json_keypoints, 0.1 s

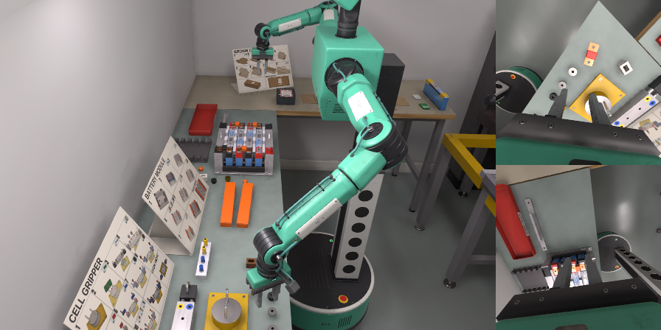R 358 -505 351, -1 0 -100, -100 0 1, 26. L 333 790 156, 1 -1 -100, 88 47 0, 41. Base. Camera 373 1484 1056, 2 -84 -55, -100 -3 1
{"right": {"points": [358.4, -504.6, 470.7, 380.5, -505.0, 350.6, 334.6, -504.9, 350.9]}, "left": {"points": [332.0, 791.8, 276.4, 359.8, 804.9, 156.4, 305.9, 776.0, 156.3]}, "base": [0.0, 0.0, 0.000]}

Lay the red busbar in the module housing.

{"right": {"points": [358.5, -504.5, 470.8, 380.5, -504.8, 350.6, 334.6, -504.7, 351.0]}, "left": {"points": [321.1, 841.6, 255.1, 349.1, 853.9, 135.1, 293.5, 828.4, 135.1]}, "base": [-0.1, 0.0, 0.000]}
